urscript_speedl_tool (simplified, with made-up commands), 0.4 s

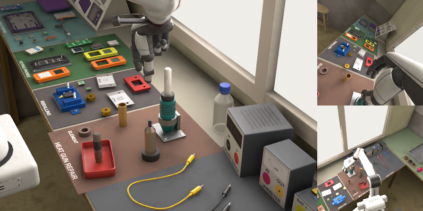R -43 645 1255, 1 100 0, -23 1 97, 51, tips 22 30 176, 34 102 178, 9 102 177, -14 58 93, -30 55 84. Camera 844, 0 52 85, 100 1 0

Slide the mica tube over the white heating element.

speedl(in_tool([0.119, 0.069, 0.160, 0.00, 0.00, 0.00]), a=5)
rq_move(160)
set_thumb([0.000, 0.000, 0.000])
set_index([0.000, 0.000, 0.000])
set_middle([0.000, 0.000, 0.000])
set_ring([0.000, -0.003, 0.003])
set_little([0.000, 0.000, 0.000])
